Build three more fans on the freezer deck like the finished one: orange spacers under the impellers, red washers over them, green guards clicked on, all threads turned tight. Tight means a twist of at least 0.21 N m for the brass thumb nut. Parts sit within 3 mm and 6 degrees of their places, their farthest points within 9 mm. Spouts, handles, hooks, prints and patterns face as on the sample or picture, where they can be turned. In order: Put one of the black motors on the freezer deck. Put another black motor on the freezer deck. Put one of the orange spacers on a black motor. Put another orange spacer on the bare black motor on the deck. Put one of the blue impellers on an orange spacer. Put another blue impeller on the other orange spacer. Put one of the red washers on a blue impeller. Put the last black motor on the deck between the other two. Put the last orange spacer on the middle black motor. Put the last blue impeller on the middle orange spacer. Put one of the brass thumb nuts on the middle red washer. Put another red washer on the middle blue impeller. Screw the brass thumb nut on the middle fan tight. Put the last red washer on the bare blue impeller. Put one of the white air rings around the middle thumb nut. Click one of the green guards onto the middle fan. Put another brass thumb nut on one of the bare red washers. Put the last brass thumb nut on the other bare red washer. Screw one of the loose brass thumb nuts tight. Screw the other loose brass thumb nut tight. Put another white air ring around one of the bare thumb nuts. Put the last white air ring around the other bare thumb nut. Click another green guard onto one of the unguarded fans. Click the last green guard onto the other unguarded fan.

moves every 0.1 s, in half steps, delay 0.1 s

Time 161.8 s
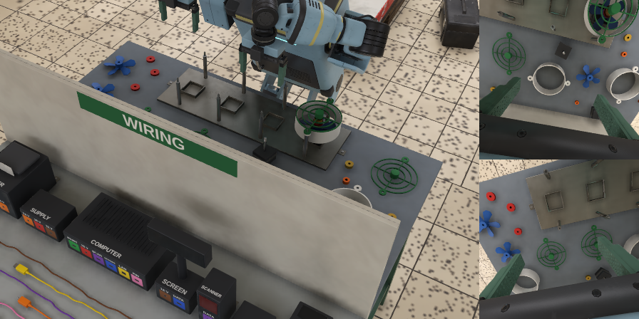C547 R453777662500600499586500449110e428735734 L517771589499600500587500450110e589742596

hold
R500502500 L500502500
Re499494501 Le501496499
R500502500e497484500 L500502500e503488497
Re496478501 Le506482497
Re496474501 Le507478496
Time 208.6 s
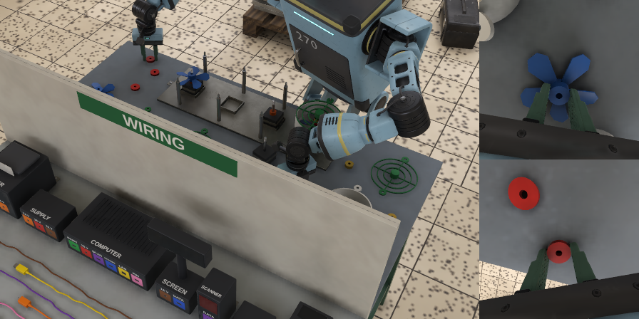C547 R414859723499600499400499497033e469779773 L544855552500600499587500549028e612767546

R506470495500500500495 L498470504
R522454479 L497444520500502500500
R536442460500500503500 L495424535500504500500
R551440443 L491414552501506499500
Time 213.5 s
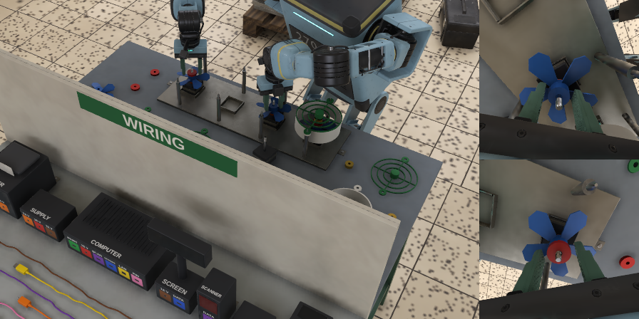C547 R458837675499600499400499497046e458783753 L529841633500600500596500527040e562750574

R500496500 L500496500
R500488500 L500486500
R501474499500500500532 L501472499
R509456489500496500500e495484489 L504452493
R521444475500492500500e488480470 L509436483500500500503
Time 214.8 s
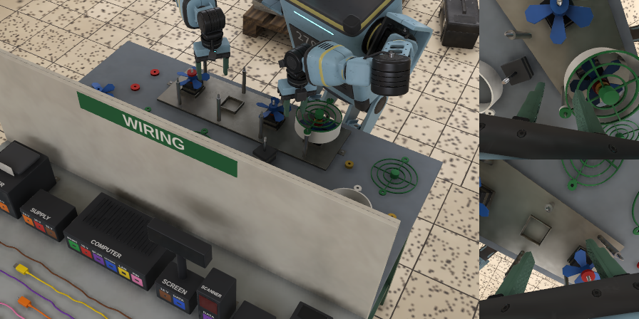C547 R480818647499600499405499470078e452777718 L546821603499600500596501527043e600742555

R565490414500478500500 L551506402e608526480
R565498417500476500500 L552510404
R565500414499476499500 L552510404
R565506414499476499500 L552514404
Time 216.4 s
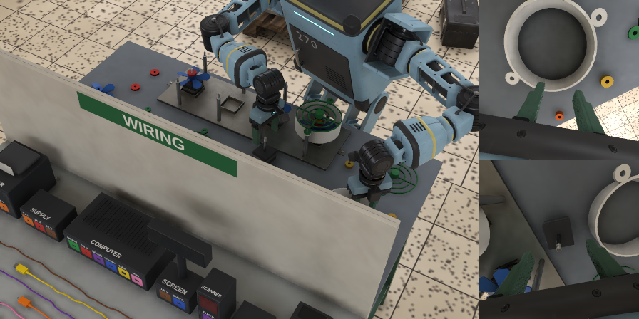C547 R521833592500600499432500427078e482783658 L592838519500600501597500525043e658769555

L545526414
L539524422
L527518444499502501500
L517510465
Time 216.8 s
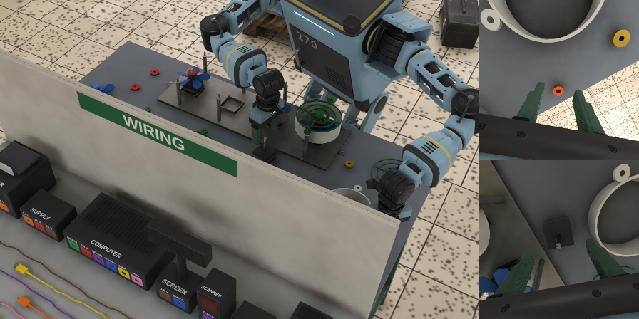C547 R521833592500600499432500427078e482783658 L602843500500600500597500525043e655770553

L508504485
hold
hold
hold
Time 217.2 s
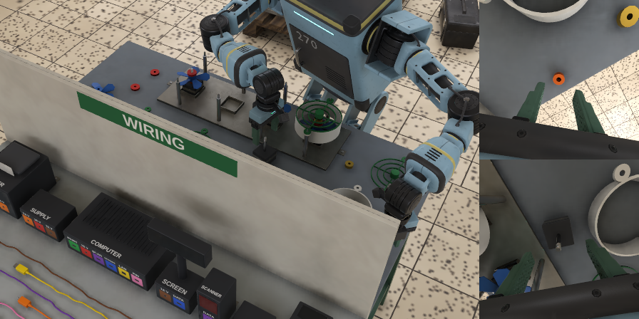C547 R521833592500600499432500427078e482783658 L605845495500600500597500524043e653771552

R500516500 L499512499
R500534500 L500524500
R500556500 L500540500
R501566499 L500548500
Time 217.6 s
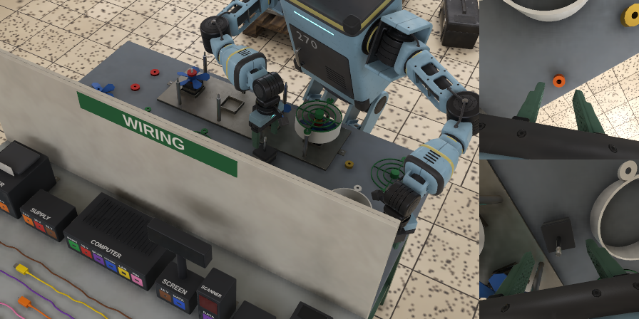C547 R521838592500600499432500427078e482785659 L605848495500600500597500524043e652771552

R503564500 L500546500
R500550500 L499536501
R500534500 L499524501
R500520500 L500516500
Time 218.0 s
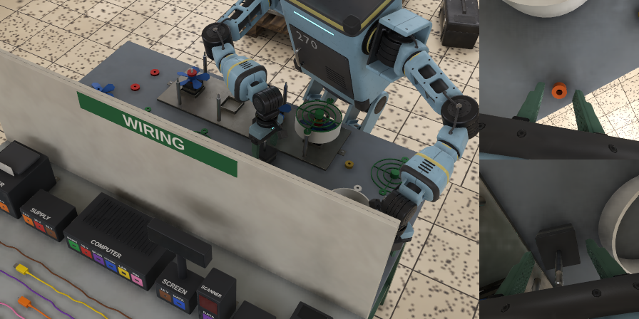C547 R521851592500600499432500427078e483791659 L605857495500600500597500524043e650774551

R500510500
hold
L500500500
R500500500500500500466 L500500500500500500474
hold
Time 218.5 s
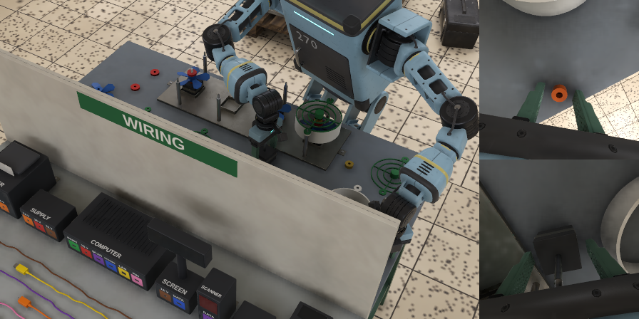C547 R521853592500600499432500427078e484793659 L605859495500600500597500524043e649774551

hold
hold
hold
hold
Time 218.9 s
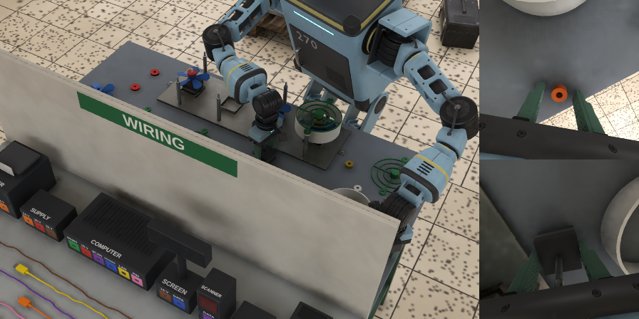C547 R521853592500600500432500427055e484793659 L605859495500600500597500524042e649774551

hold
hold
R500496500 L500498500
R500486500 L499484501
R500470500 L497466506
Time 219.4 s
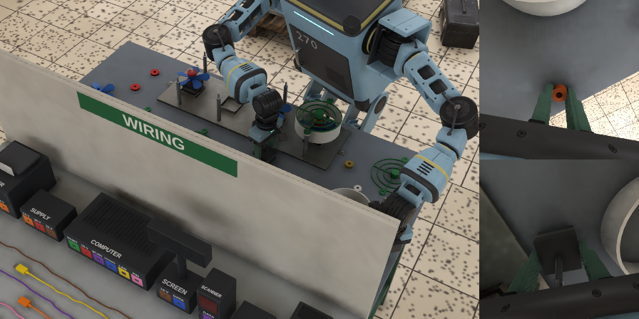C547 R521853592500600500432500427055e484793659 L605859495500600500597500524020e649774551

R501442501 L488444519
R501416501 L481432532e522474509
R500398500 L482442531e520480509
R500394500 L488462522
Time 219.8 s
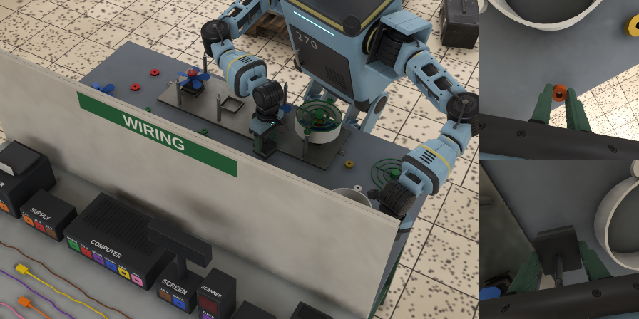C547 R522841592500600499432500427055e482787659 L602848499499600500597501524020e653771552

R499398499 L494482511
R501410499
R500436500
R500460500
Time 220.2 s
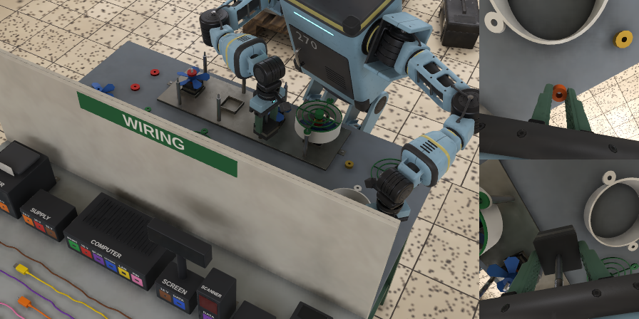C547 R521820592500600499432500427055e482776658 L600843502500600500597500524020e655770553

R500480500
R500492500
hold
hold
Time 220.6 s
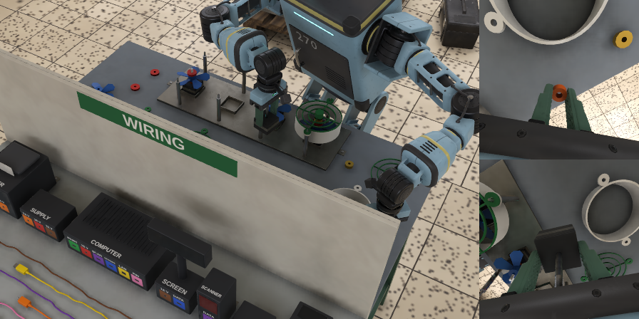C547 R521815592500600499432500427055e482773657 L600843502500600500597500524020e655770553

B500499502
B500494506
B501486512
B501479518
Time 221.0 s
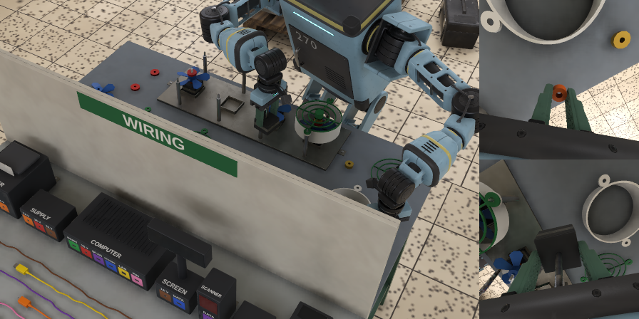C547 R522815592500600500433500426055e482773657 L602843503499600500597501525020e655770554

B502474524
B502470527
B502468529
B502467530
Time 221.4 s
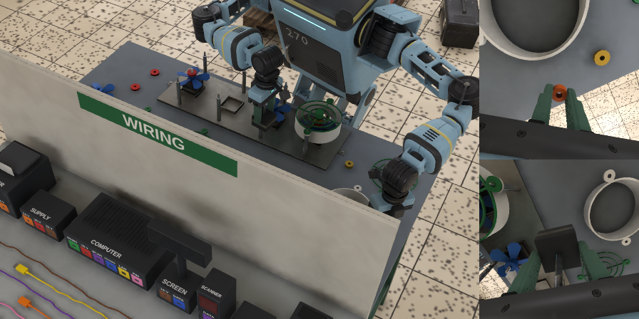C547 R520815596500600500438500421055e476773658 L606843513500600500595500532020e656770567

B502468529
B502471527
B502475523
B501481518
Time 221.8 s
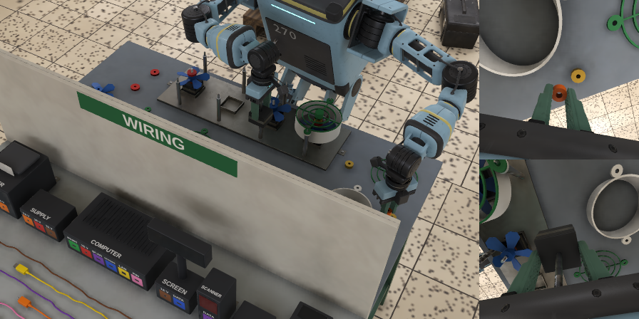C547 R517815600500600499445500416055e468773658 L610842525500600500592500540020e656770583

B501487512
hold
hold
hold
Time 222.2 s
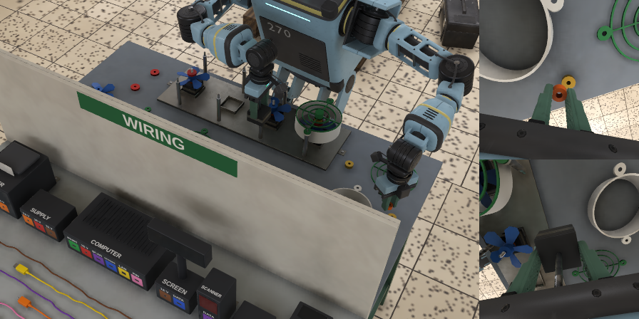C547 R516815601500600499448500415055e465773657 L611842529500600500590500543020e655770590

hold
hold
hold
hold
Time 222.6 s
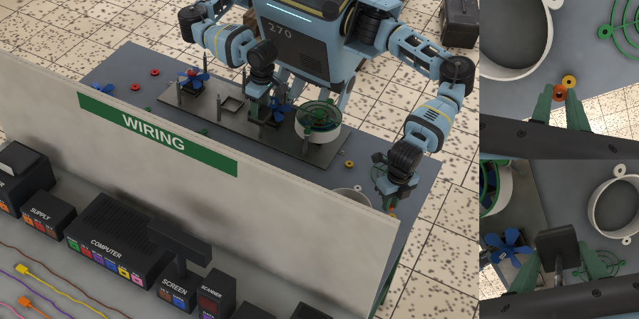C547 R517815601500600499448500415055e465773657 L612843528500600500590500543020e655770589

hold
R497496511
R491494525
R479492545e460496524
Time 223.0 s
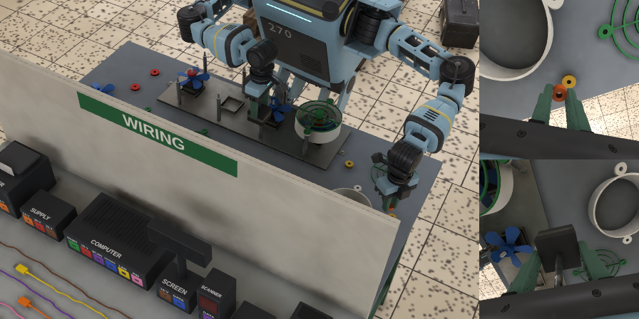C547 R516815603500600499448500415055e464773658 L612843528500600500590500543020e655770590

R471492566e442480538
R464498581e432482548
R459506591e431500555
R461522589e435516556
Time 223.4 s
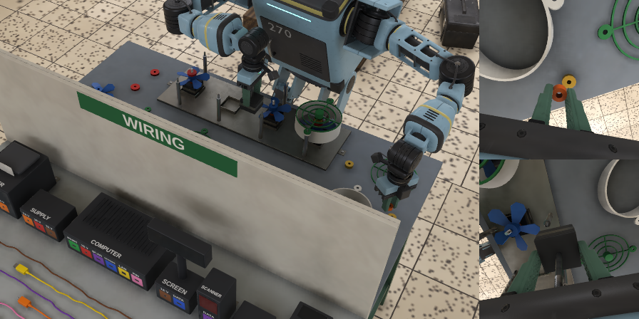C547 R509815617500600499448499415055e453771665 L612843529500600500590500543020e655770590

R464538584e442524558
R467554581503498500500e449534557
R468560577e455536557
R470566573e459540558
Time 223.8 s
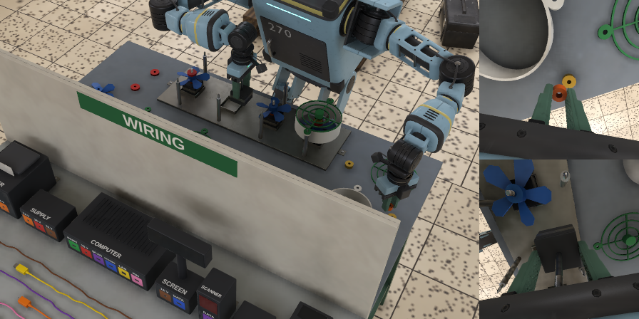C547 R502824635500600499449499414055e440776678 L612843528499600500590501543020e655770590

R471564569e463538560
R474560560e469534557
R476554553e475530552
R483536538e483520538
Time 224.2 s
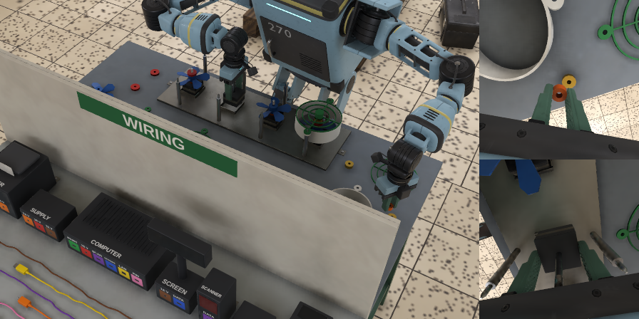C547 R495839649500600499448499414055e432785691 L612843529500600500590500543020e655770590

R492520524e491510522
R498506510e495502510
Re497500503
R500498500
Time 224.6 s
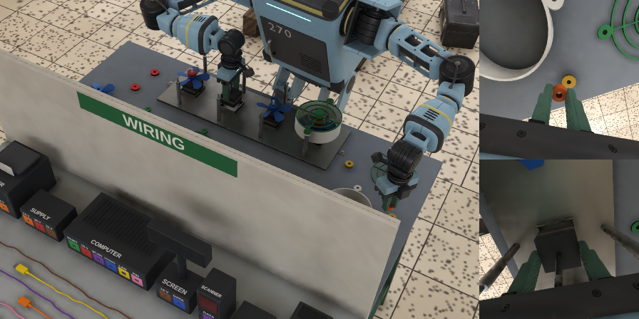C547 R494843654500600499448499414055e429788697 L612843529500600500590500543020e655770590

hold
hold
R501498499499500499500
R501500499
R501506499
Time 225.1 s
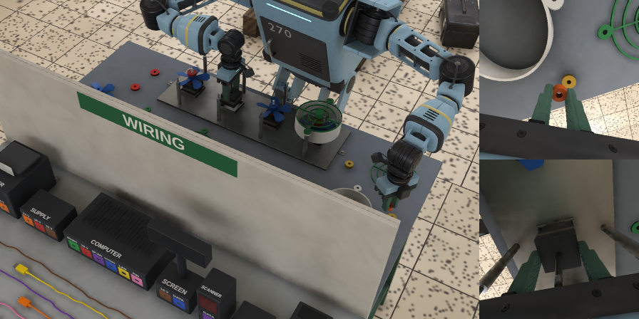C547 R494844654500600499448499414055e429788697 L612843529500600500590500543020e655770590

R500514500
R500516500
R500516500
R500514500
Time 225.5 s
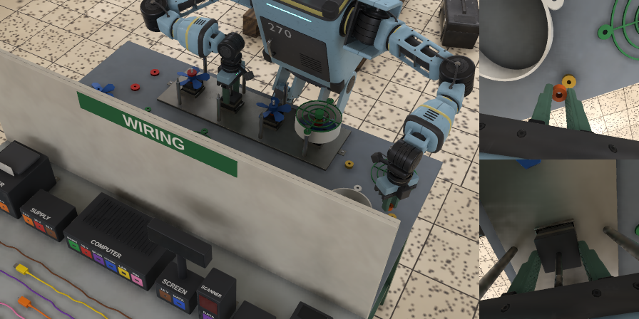C547 R494847654500600499448499414055e429790697 L612843529500600500590500543020e655770590

R500510500
R500504500
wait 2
R500498500
hold
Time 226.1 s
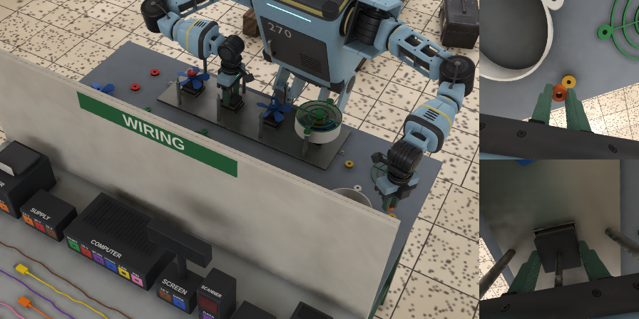C547 R494849654500600499448499414055e430791697 L612843529500600500590500543020e655770590

hold
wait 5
R500500500500500500514 L491496508
L480492522
L462484541
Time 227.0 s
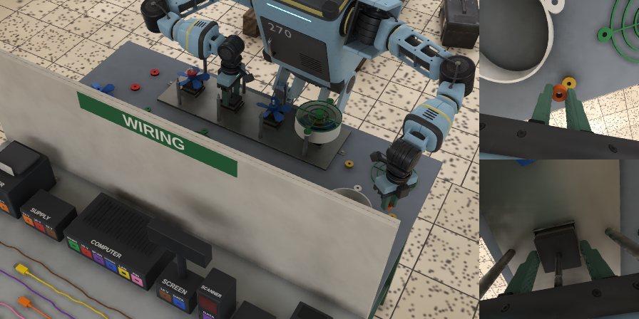C547 R494849653500600499448499414068e430791697 L610842530500600500590500543020e655770590

L445478558
L434474570499500501500
R500498500 L429472576
R500488500 L426472579
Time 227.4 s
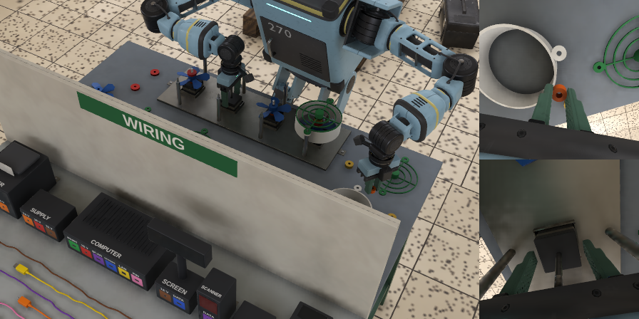C547 R494849654500600499448499414069e430791697 L598837543499600499590501543020e657769591

R500474500 L426474579501500501500e488482490
R500446500 L426474579
R499422501500500500478 L426472579500500503500
R489416503 L426472581
